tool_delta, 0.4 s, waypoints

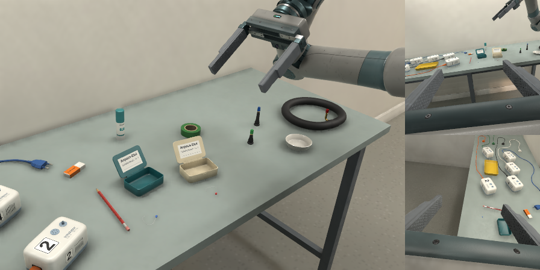R 97 344 855, -58 56 -59, -69 5 72, 128. L 321 450 289, -64 7 77, 77 -2 64, 128. Camera 682, 3 50 87, 100 -6 0

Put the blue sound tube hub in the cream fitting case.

R466532651517486488500 L500500500500500500500
